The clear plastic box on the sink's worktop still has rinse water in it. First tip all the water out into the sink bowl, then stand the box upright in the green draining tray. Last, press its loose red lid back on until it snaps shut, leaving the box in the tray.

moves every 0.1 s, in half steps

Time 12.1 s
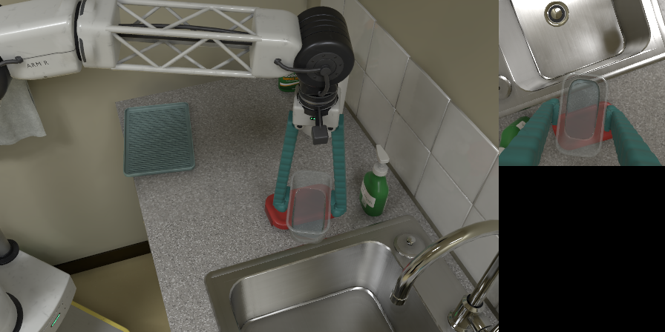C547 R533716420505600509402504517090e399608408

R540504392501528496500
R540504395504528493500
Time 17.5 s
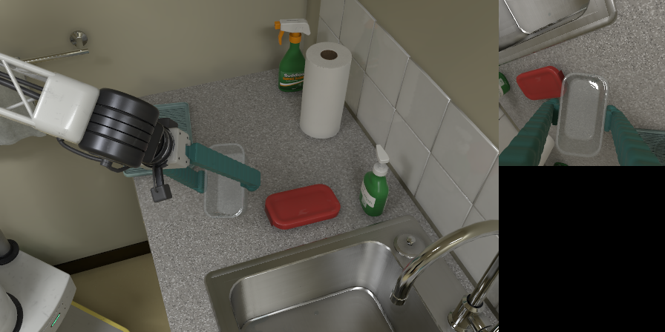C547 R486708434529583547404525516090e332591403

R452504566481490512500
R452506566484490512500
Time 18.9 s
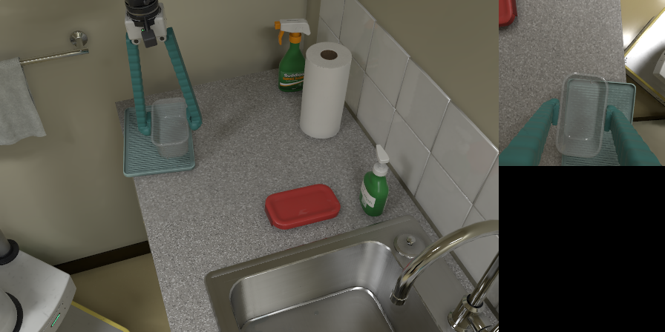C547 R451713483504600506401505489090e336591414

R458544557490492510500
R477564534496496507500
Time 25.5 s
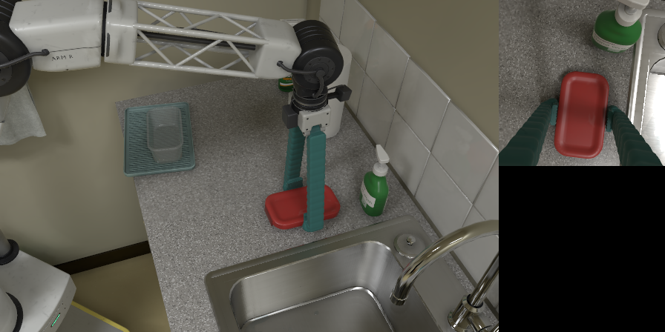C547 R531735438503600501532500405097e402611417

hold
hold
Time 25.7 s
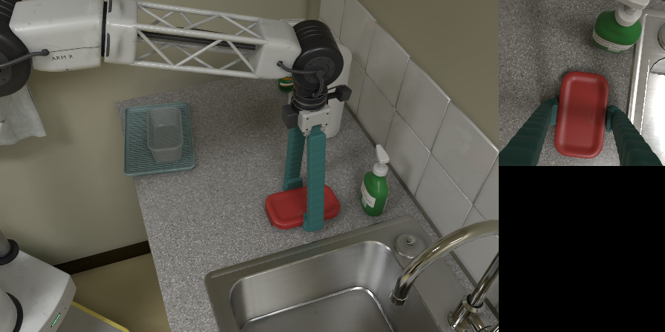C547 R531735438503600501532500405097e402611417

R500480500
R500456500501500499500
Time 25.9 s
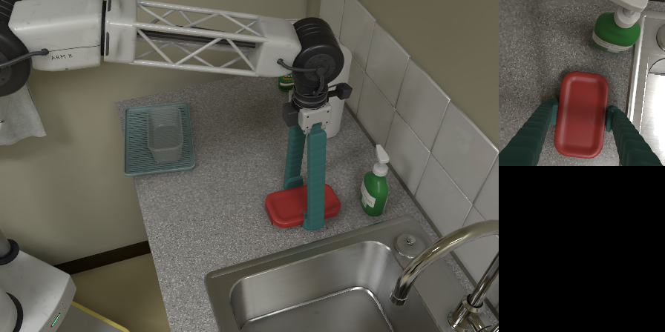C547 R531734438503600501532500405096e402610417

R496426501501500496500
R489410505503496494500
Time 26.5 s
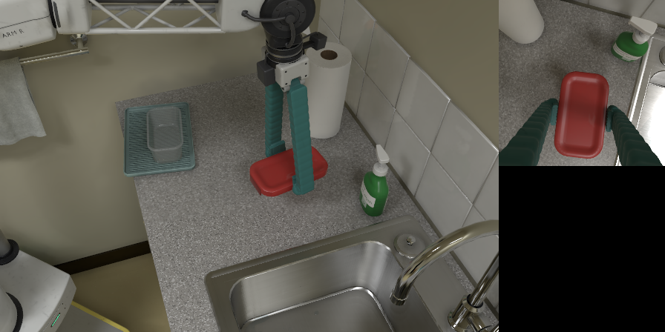C547 R522710443508600505546501411096e387604416

R423490549504464504500
R423496549504462504500
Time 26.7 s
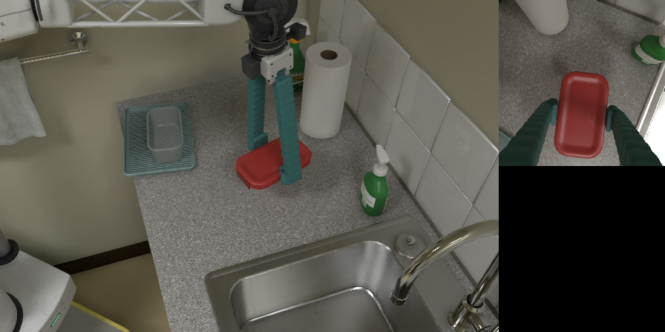C547 R514709449507600507557502418096e381601417

R421500548506462506500
R421500548506464506500
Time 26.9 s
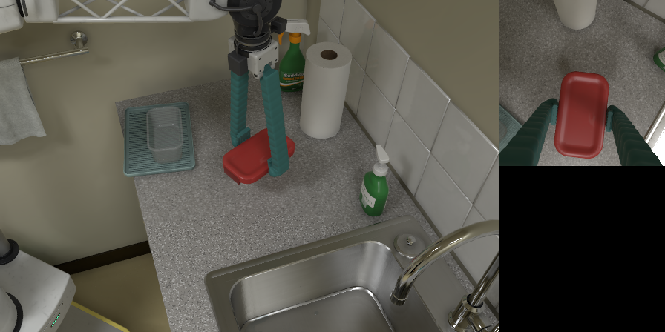C547 R505709454505600508568503427096e375599417

R423500547506464506500
R424498548506462506500
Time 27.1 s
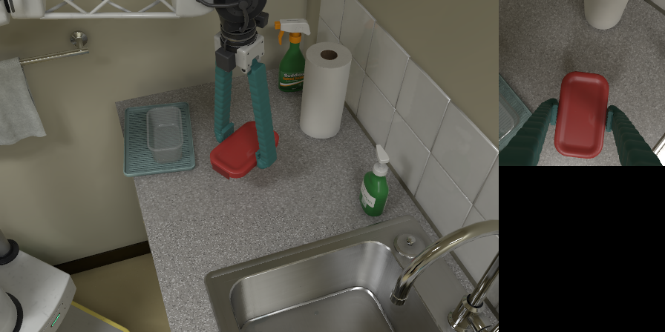C547 R495709460502599510579505439096e370598417

R421500548506462506500
R421498548504464504500
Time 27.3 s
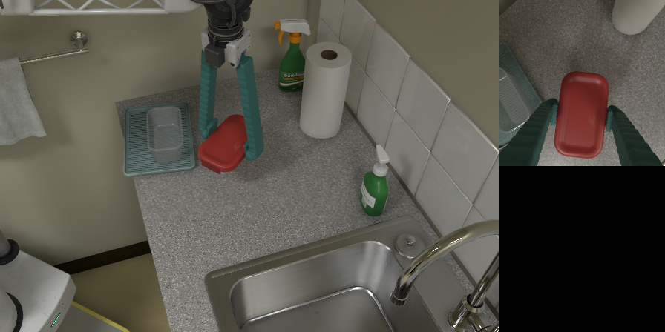C547 R487709466499599512587506451096e366597417

R423500547504464504500
R423498549506462506500
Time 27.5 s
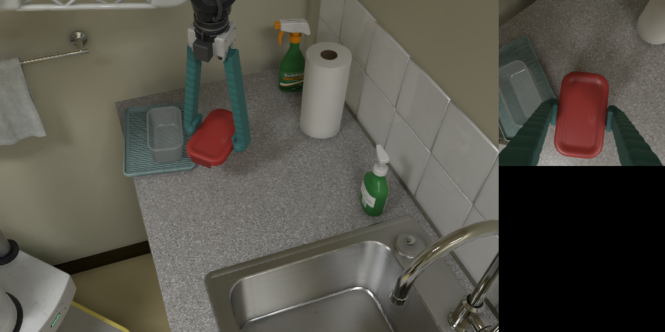C547 R481709469498599512591507460096e361596418

R423500549506462506500
R421500548506464506500
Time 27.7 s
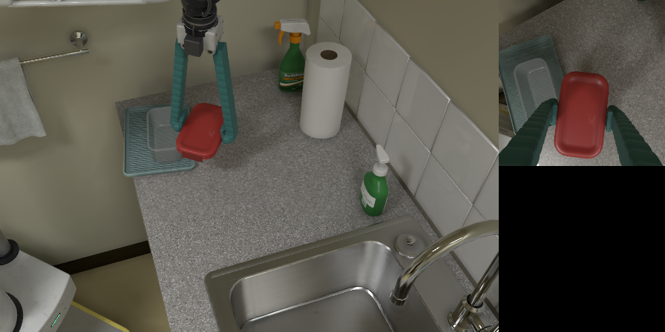C547 R471709476494599512597509477096e358595418

R423498547506464506500
R424498548507464504500
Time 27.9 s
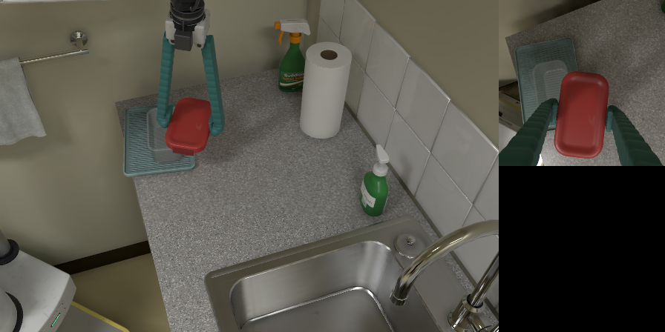C547 R463709481492599513599510490096e354594418

R426500547506464506500
R428498544506466506500
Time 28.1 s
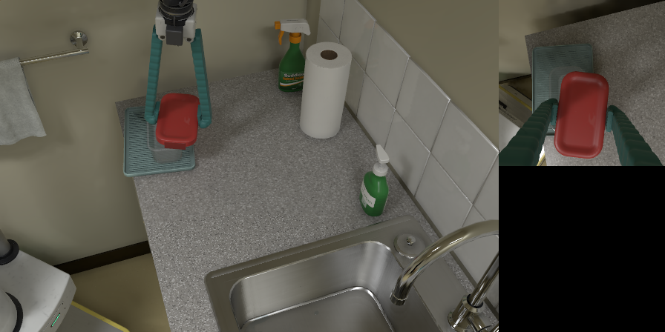C547 R455709486489599513599511503096e351594418

R443498536504472504500
R460500525504482504500
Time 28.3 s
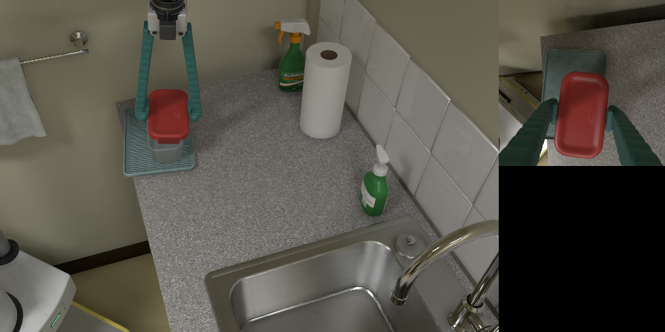C547 R449709490487598512599511512096e349593419

R480500511503490503500
hold
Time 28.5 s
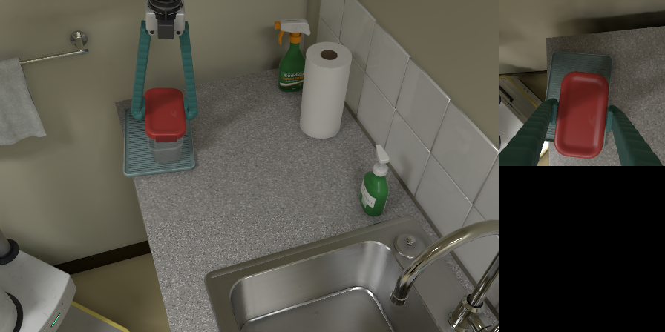C547 R447709490486598513598512515096e348593419

R500500500501500501500
hold
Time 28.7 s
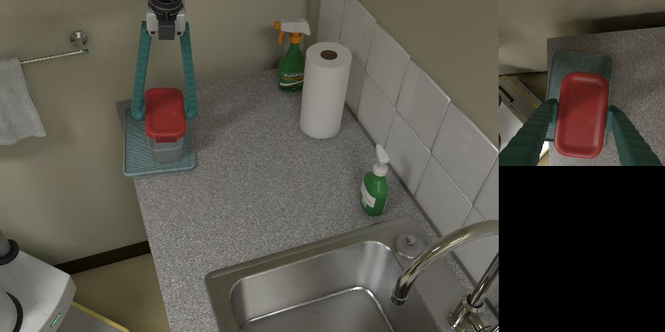C547 R447709490485598513598513515096e348593419

hold
R501518499
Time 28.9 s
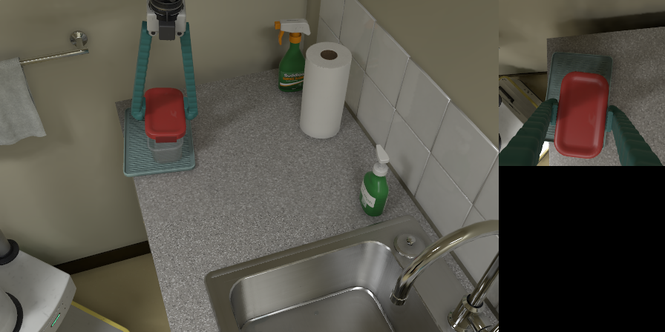C547 R447709491485598513598513515096e349593419

R503538500
R501542501501500499500
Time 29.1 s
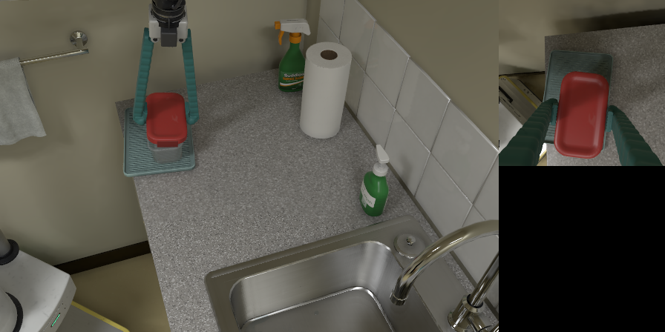C547 R448714491485598513598513515096e350593419

R500532500
R500520500
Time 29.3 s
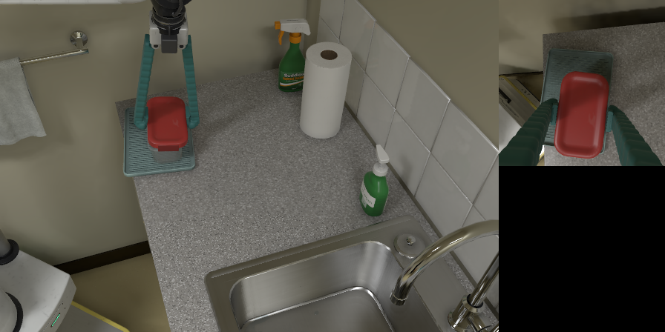C547 R448717491486598514598512515096e350594419

R499514501
R499506504
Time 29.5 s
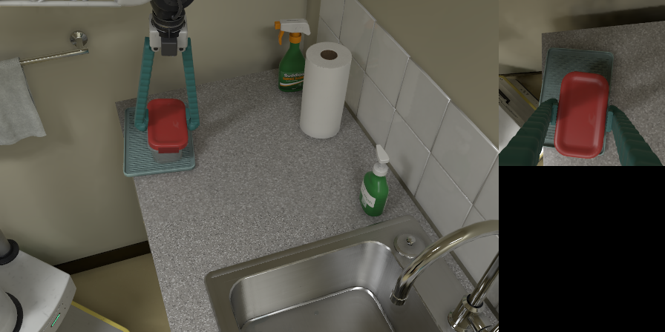C547 R448718491486598514598512515096e350593419

R497502508
R497502511499500499500
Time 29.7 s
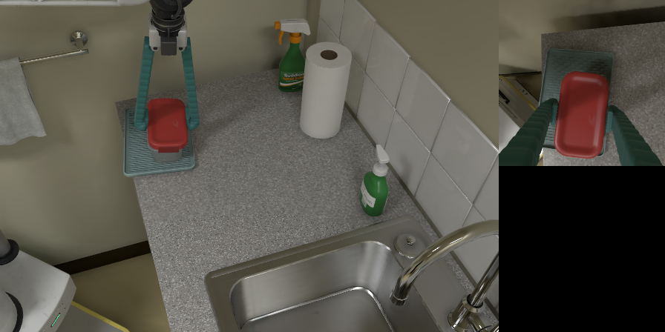C547 R448719492486598513598512515096e349593419

R496502510499500496500
R493502504497500494500
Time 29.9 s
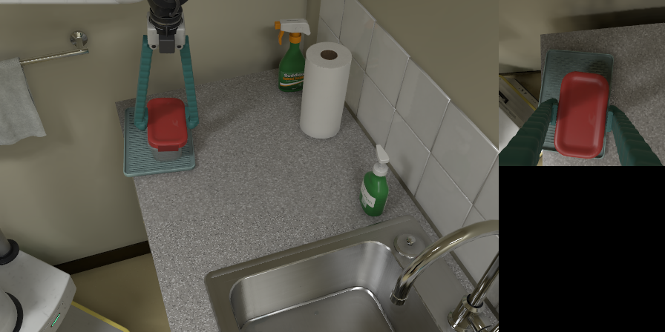C547 R447719493488598512598510515096e349593420

R492502500496500496500
R489504500496500496500
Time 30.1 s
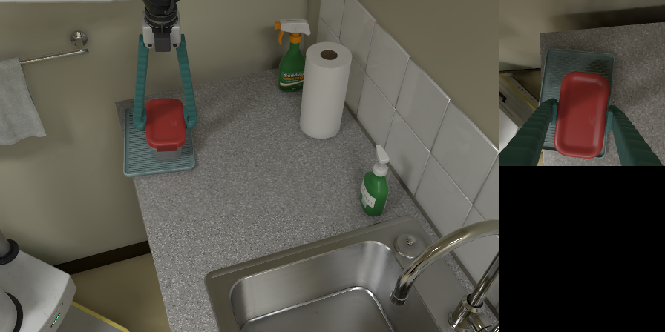C547 R446719493489599511598509515096e347593419

R489504500497500494500
R490502498499500493500
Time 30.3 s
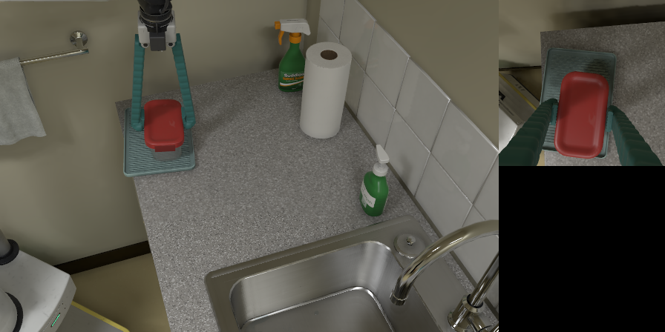C547 R445720493492599509599507515096e345593419

R494502500500500492500
R496504501500500489500
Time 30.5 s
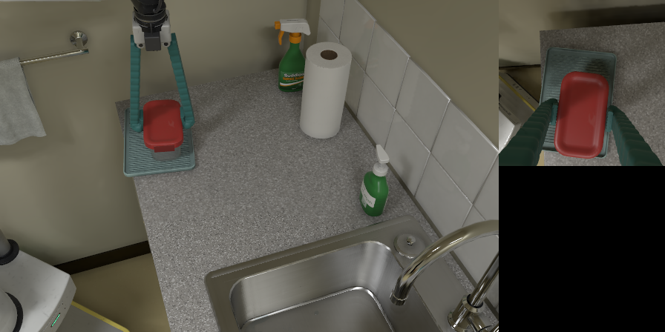C547 R445720493494599509599505515096e342592418

R496506501500500489500
hold
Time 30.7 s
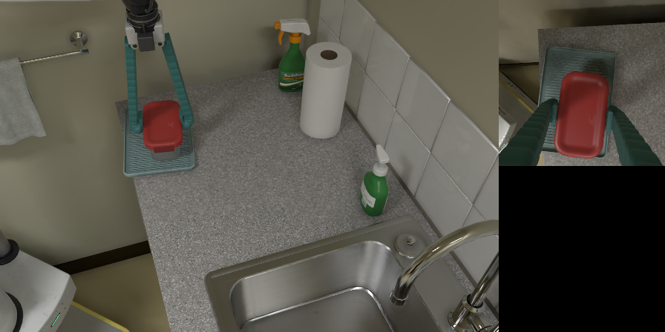C547 R444721493499600509599500515096e339592416

hold
hold
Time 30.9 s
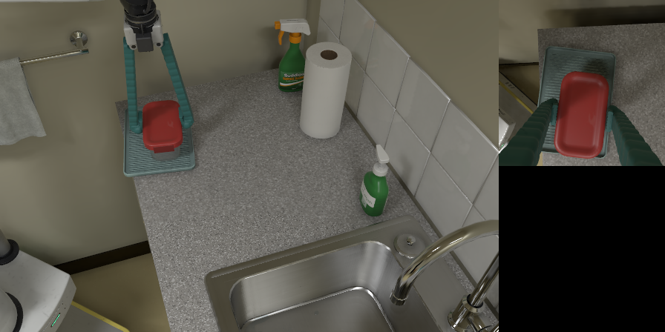C547 R444721493499600510599500515096e338592416

R500506500
R499514499
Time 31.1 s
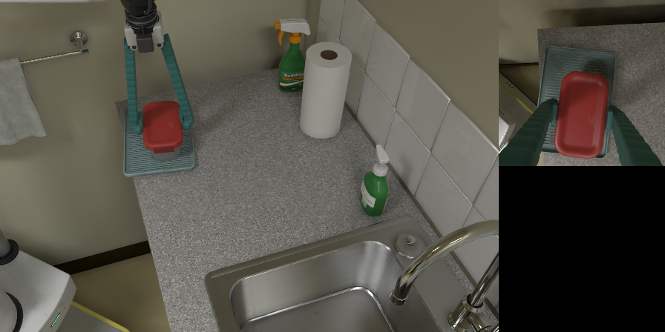C547 R444722493499600509599500515096e338592416

R500518500
R500518500
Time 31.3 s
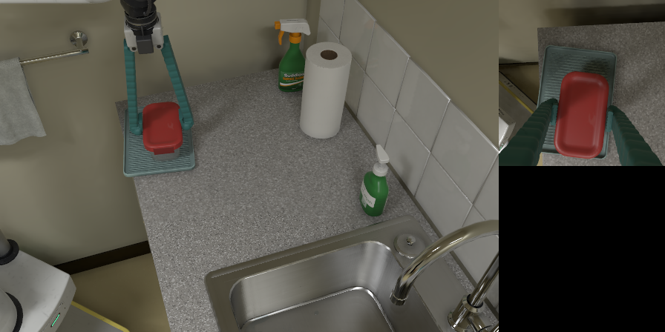C547 R444722493499600509599500515096e339592416

hold
R500518500500500500500
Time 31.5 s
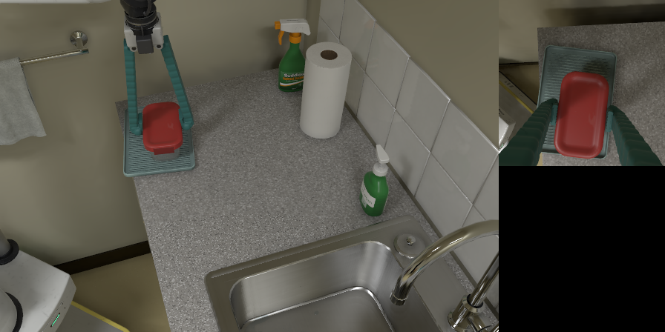C547 R444722493499600509599500515096e339592416

hold
hold
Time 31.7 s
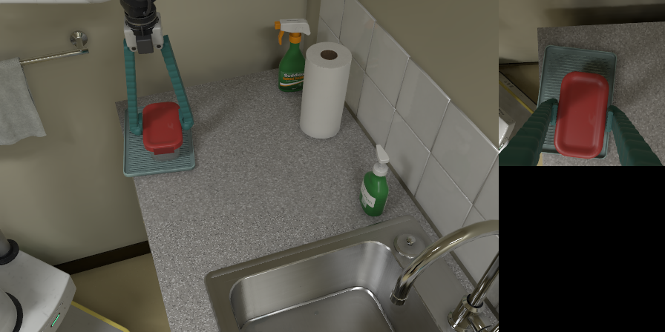C547 R444722493499600509599500515096e338592416

R500510500500500500511
R500502500500500500517
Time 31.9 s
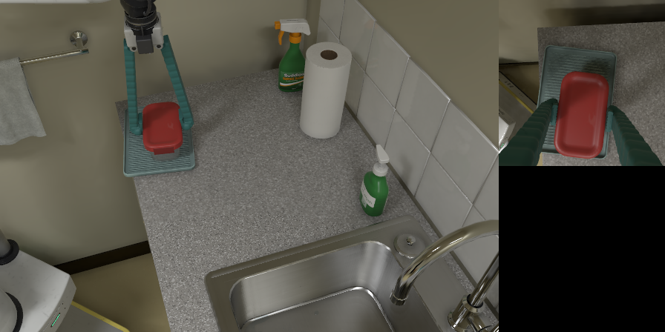C547 R444722493499600509599500515096e338592416

R500500500
hold
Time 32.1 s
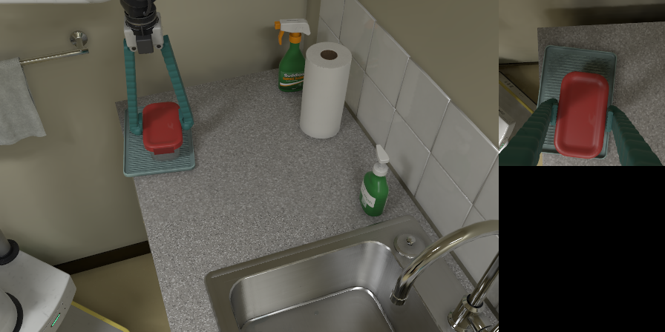C547 R444722493499600509599500515098e338592416

hold
hold
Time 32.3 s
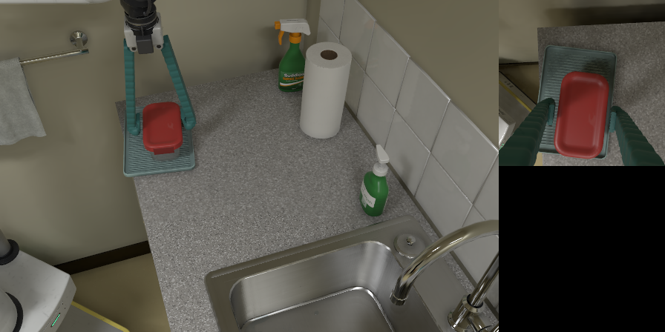C547 R444722493499600509599500515109e338592416

hold
R500496500500500500536
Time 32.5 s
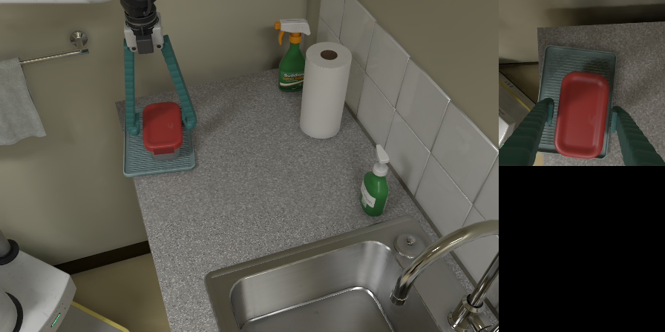C547 R444722493499600509599500515115e338592416

R500482500
R500464500
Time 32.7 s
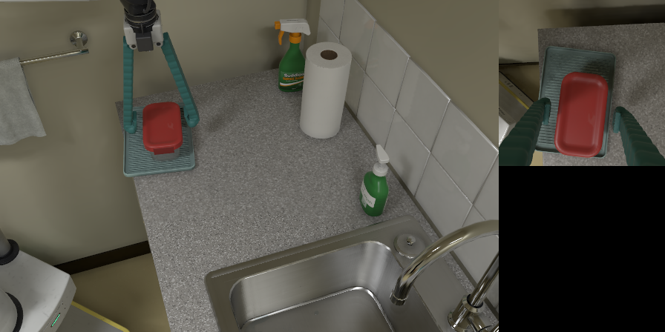C547 R444721493499600509599500515126e338592416

R500438500
R500420500
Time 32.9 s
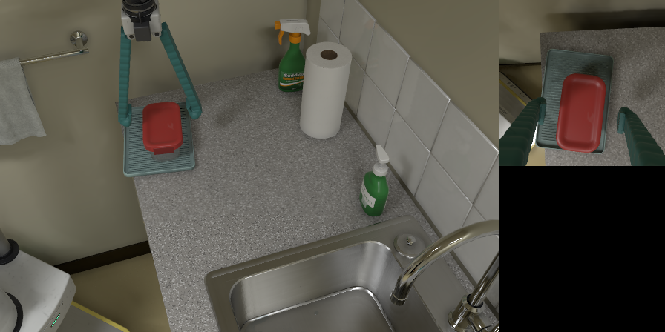C547 R444712493499600509599499515148e337592415

R499412499
R500416500
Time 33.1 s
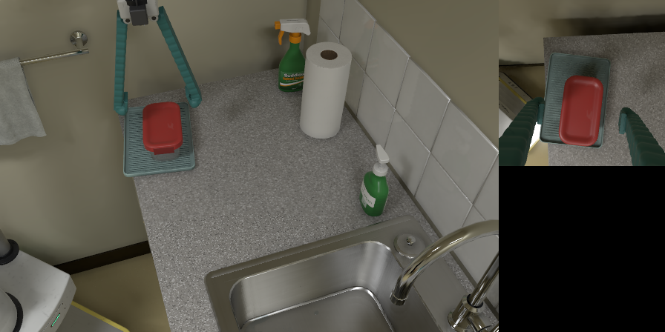C547 R444703493500600509599499515150e336591414

R500432500
R500454500
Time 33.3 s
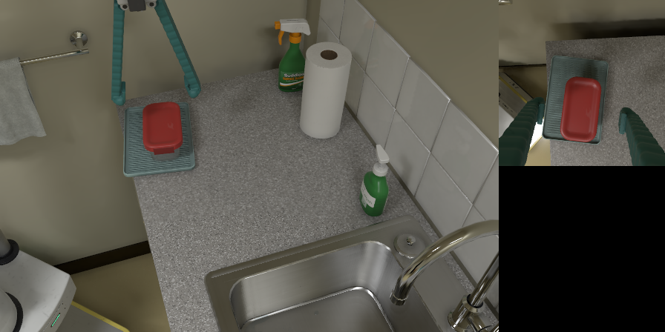C547 R444698493500600509599499515150e336591414

R499476499
hold
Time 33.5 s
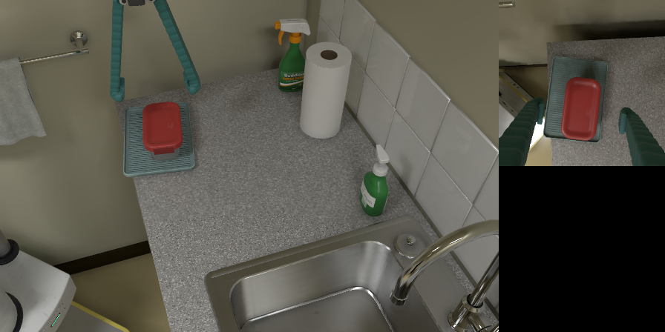C547 R444695493499600509599499515150e336591414

hold
hold
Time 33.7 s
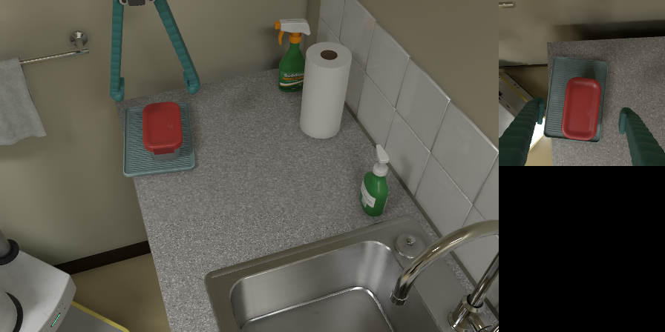C547 R444695493499600509599500515150e336591414

hold
hold
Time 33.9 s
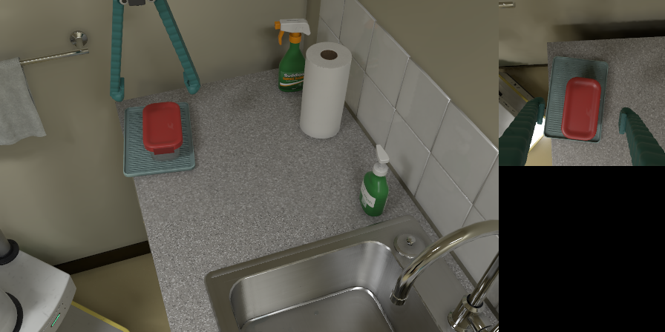C547 R444695493499600509599500515150e336591414

hold
hold
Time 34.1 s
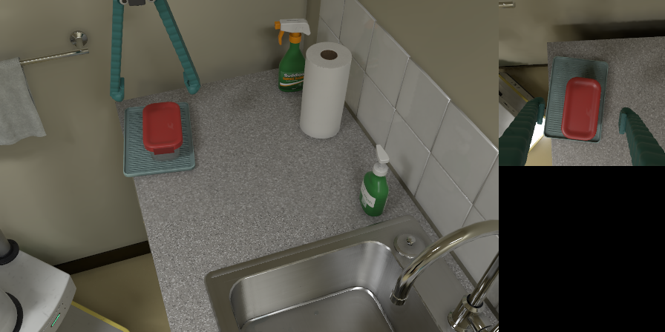C547 R444695493499600509599500515150e336591414

hold
hold
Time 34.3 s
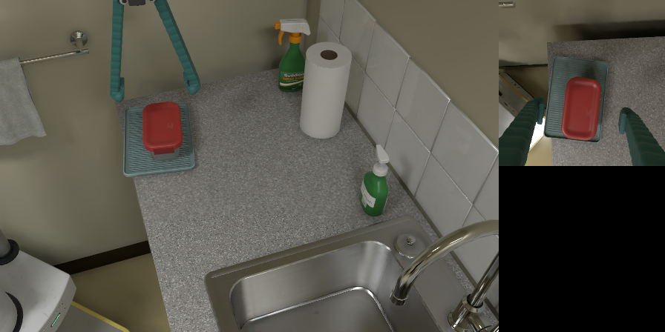C547 R444695493499600509599500515150e336591414

hold
hold
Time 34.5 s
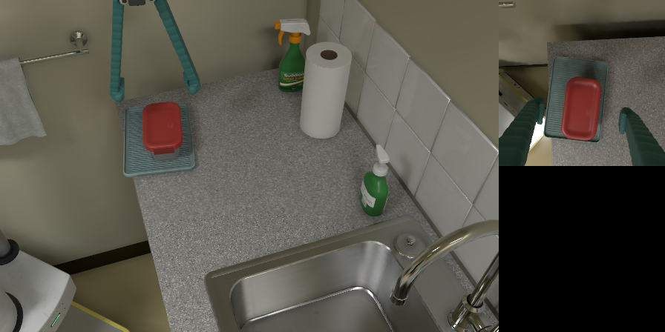C547 R444695493499600509599500515150e336591414

hold
hold
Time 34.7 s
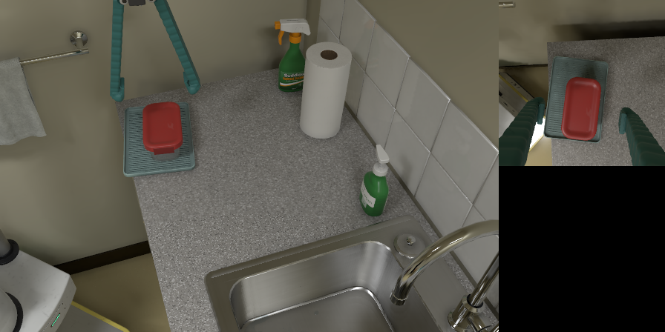C547 R444695493499600509599500515150e336591414

hold
hold
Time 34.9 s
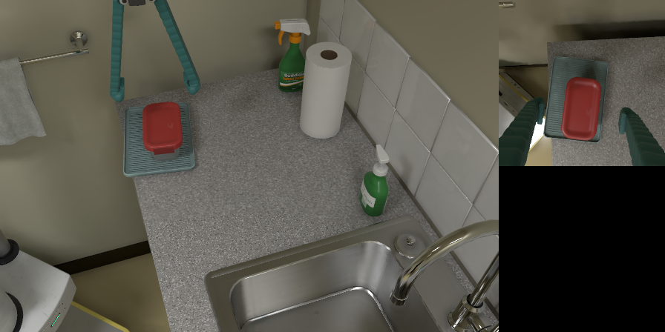C547 R444695493499600509599500515150e336591414

done
